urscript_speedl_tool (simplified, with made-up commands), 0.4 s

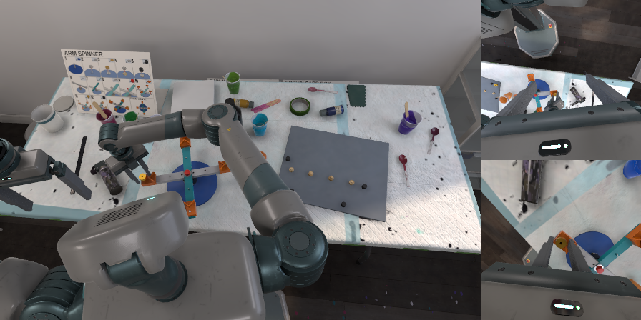R -440 969 522, 0 100 0, 76 0 65, 38. L -473 614 277, 0 100 0, -98 0 -18, 128. Base. Camera 1098, -6 86 51, 100 7 0

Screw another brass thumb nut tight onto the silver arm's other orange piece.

right: speedl(in_tool([0.000, 0.002, -0.001, 0.00, 0.00, 0.00]), a=5)
right: rq_move(179)
left: speedl(in_tool([0.000, 0.000, 0.000, 0.00, 0.00, 0.00]), a=5)
left: rq_move(0)
set_base([0.000, 0.000, 0.000])
